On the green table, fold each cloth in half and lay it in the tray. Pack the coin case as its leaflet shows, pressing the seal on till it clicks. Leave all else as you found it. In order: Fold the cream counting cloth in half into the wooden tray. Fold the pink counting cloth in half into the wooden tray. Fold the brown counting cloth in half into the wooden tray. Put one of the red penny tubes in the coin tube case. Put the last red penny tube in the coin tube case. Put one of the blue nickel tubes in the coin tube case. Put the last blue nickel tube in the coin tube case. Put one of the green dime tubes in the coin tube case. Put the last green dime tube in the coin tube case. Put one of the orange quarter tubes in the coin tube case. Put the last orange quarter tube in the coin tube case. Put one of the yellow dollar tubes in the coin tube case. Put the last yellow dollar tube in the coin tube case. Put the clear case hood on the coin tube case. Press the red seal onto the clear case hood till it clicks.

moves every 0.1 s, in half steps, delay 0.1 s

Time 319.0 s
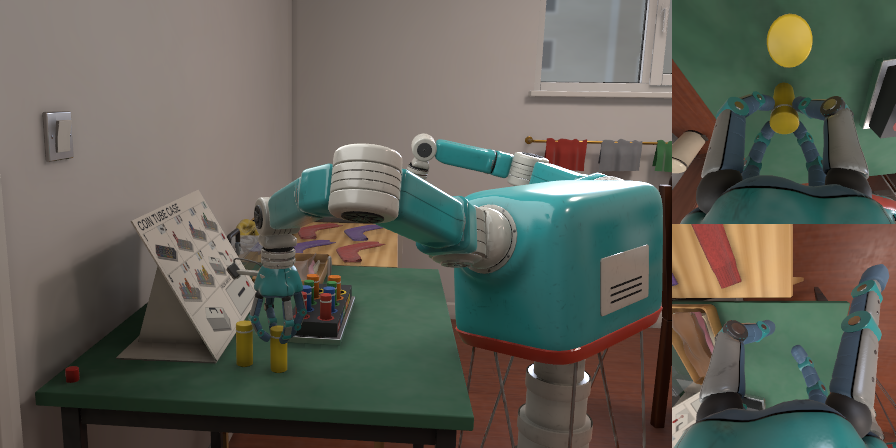C511 R551581706481597515557524422030t500478623i590500614m500522623r404500608e632543689 L476601524500600500455500589029t500521623i522500623m500479623r479500624e511526464

Lt500501500i495500500m500501500
Lt500499499i499500499m500503498r502500499
Lt500492496i490500495m500513494r513500495
Lt500485494i483500491m500520490r520500491
Lt500486494
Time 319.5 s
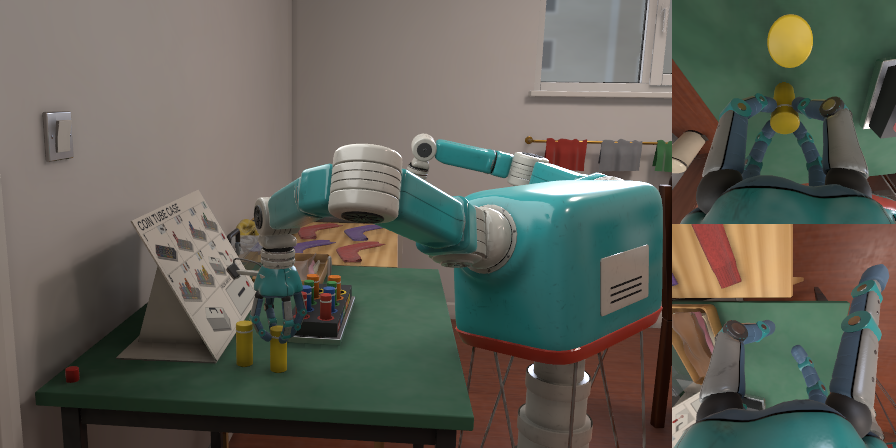C511 R551581706481597515557524422030t500478623i590500614m500522623r404500608e632543689 L476601524500600500455500589026t500521623i520500623m500481623r480500622e511526464

Li483500492r517500492
hold
hold
L500474500
L502448500
L504420508t500486494i482500491m500520490r518500491
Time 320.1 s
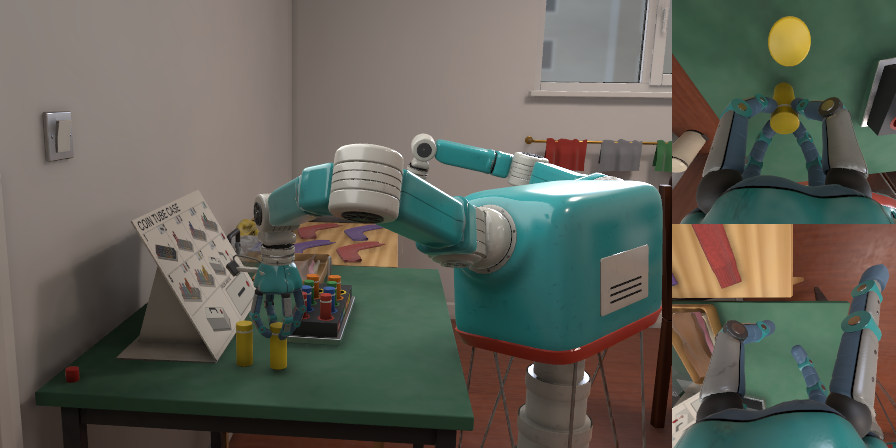C511 R551581706481597515557524422030t500478623i590500614m500522623r404500608e632543689 L476599524500600500455500590025t500520623i519500622m500482623r481500622e511525464

L506402518t500485492i480500489m500522488r521500489
L508406534t500483491i478500487m500524486r523500487
L510422550498498498500t500482490i477500486m500525485r524500486
L513444568i477500487r524500487
L515458582500498500500
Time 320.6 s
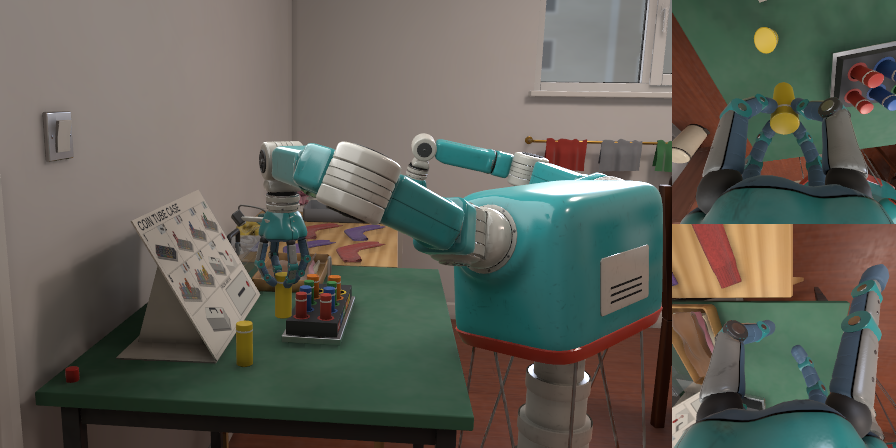C511 R551581706481597515557524422030t500478623i590500614m500522623r404500608e632543689 L478576533500600499454501589024t500519623i519500622m500482623r481500622e509525466

L519470594
L519476600500498500500
L517484602e431512591
L517492600500498500500e441510594
L517494598e451506596
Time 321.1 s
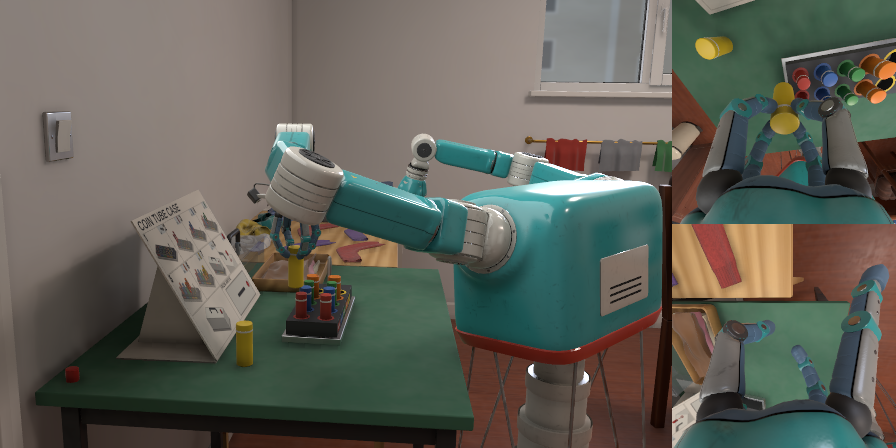C511 R551581706481597515557524422030t500478623i590500614m500522623r404500608e632543689 L482571556501600499453501588024t500519623i519500622m500482623r481500622e490529486

L515496596502498500500
L513496598502498500500
L513496596500498500500
L513494596
L513496596500498500500
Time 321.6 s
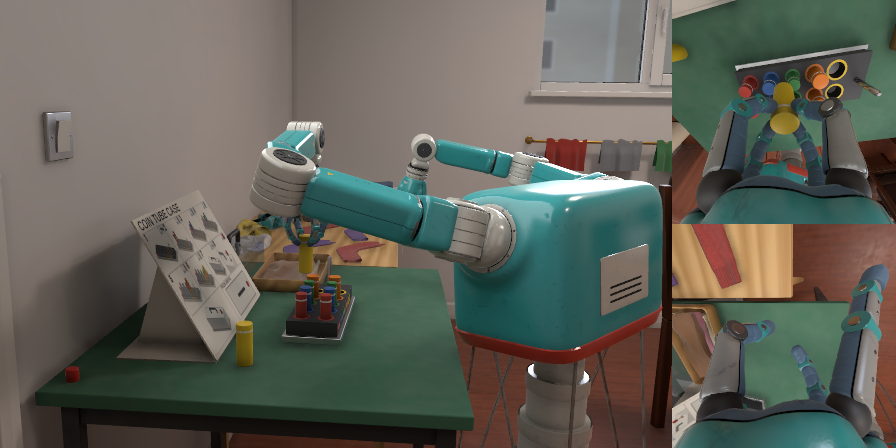C511 R551581707481597515557524422030t500478623i590500614m500522623r404500608e632543689 L485571586500600499452501588024t500519623i519500622m500482623r481500622e479531513

L515506598
L517518596502498500500
L515542570
L510562540502498502500
L506564514
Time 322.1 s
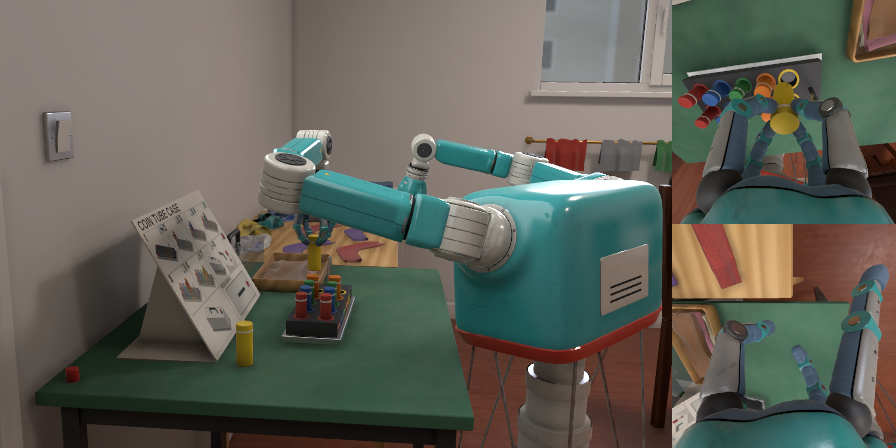C511 R551581707481597515557524422030t500478623i590500614m500522623r404500608e632543689 L489578609501600499450501587024t500519623i519500622m500482623r481500622e479535538

L504550502
L502526498e498510500
Le500498498
hold
hold
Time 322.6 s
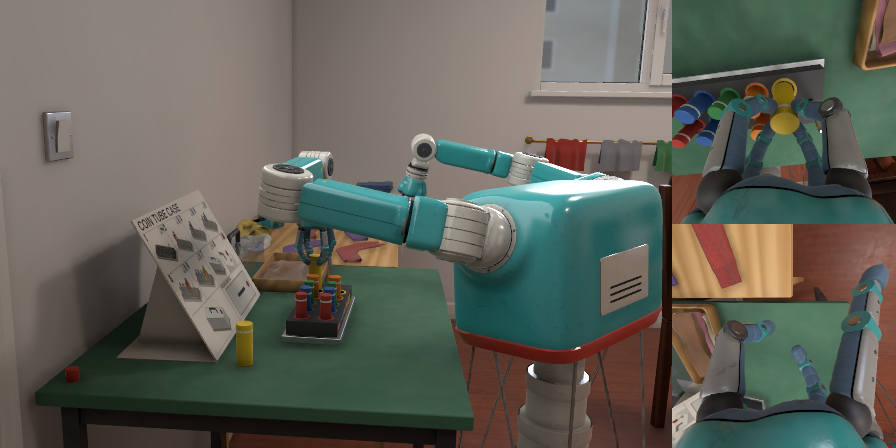C511 R551581706481597515557524422030t500478623i590500614m500522623r404500608e632543689 L489588610500600500450500587024t500519623i519500622m500482623r481500622e478539539

hold
hold
hold
L502494498
hold
hold
Li478501488r524501486
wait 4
L502496498
L502500500
L502502500
L502502500
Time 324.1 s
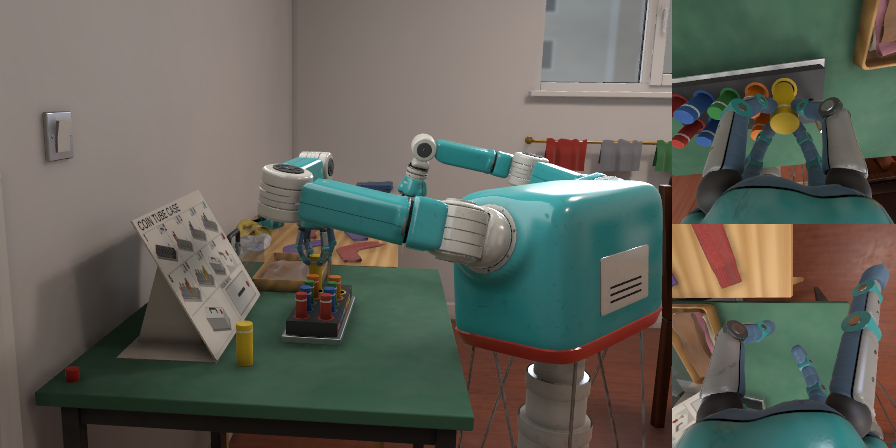C511 R551581706481597515557524422030t500478623i590500614m500522623r404500608e632543689 L489589610500600500450500587024t500519623i519500622m500482623r481500622e478539539

L504502500
L502502500
L502502498
L502504498
L502506498
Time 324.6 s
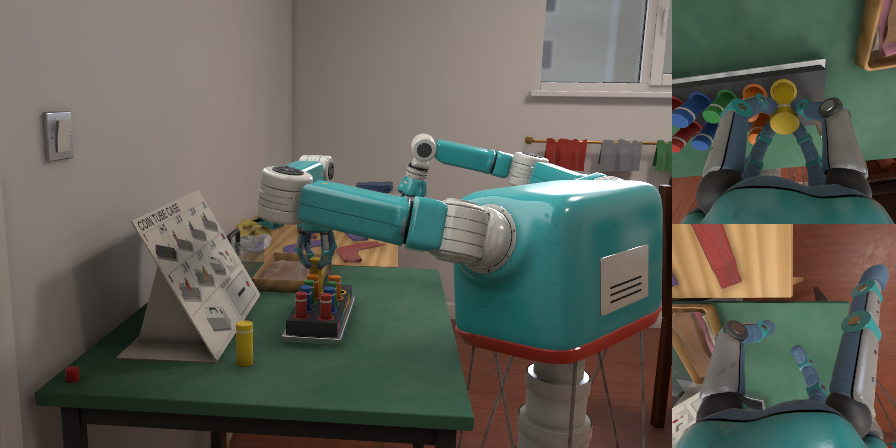C511 R551581706481597515557524422030t500478623i590500614m500522623r404500608e632543689 L489591611500600500450500587024t500519623i519500622m500482623r481500622e478540540

L502506498
L502506498
L502506500
L502506500
L500506498
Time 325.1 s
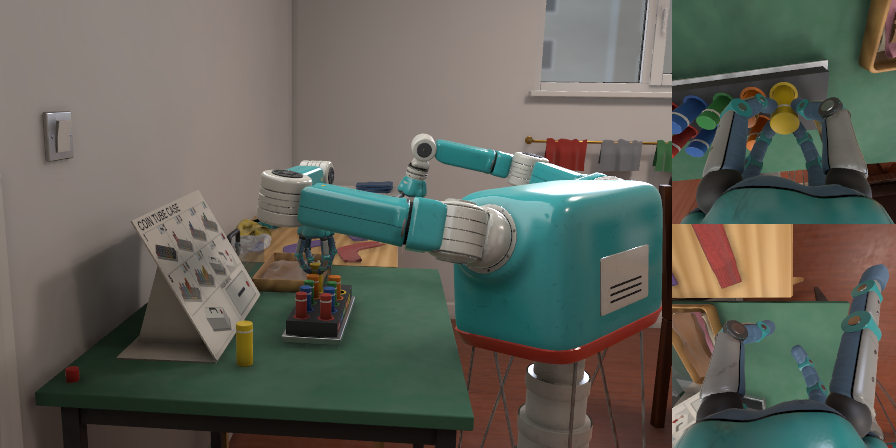C511 R551581706481597515557524422030t500478623i590500614m500522623r404500608e632543689 L489594611500600500450500587024t500519623i519500622m500482623r481500622e478542540

L500506498
L502506498
L502506498
L502506498i478501488m501525486r524501486
L502506498i478501488m501525486r524501486
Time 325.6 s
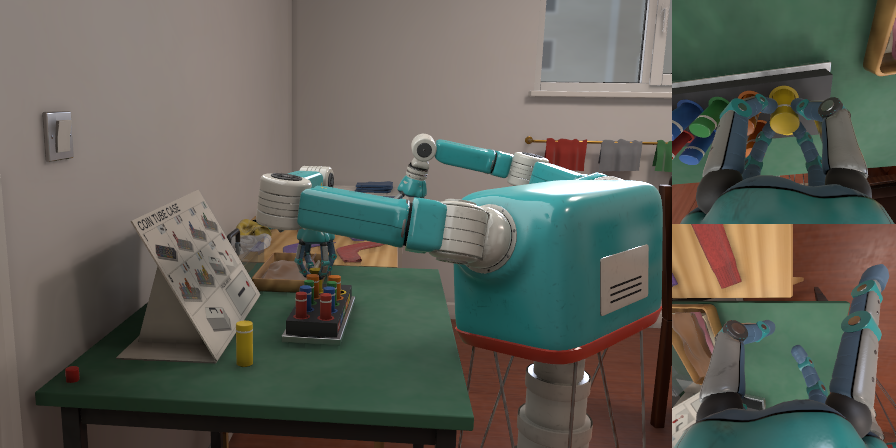C511 R551581706481597515557524422030t500478623i590500614m500522623r404500608e632543689 L489597610500600500450500587024t500519623i519500622m500482623r481500622e478543539

L502506500i478501488m501525486r525501486
L502494498i478501488m501525486r524501486
L502494498i478501488m501525486r524501486
L500496500i478501488m501525486r524501486
Li478501488m501525486r524501486
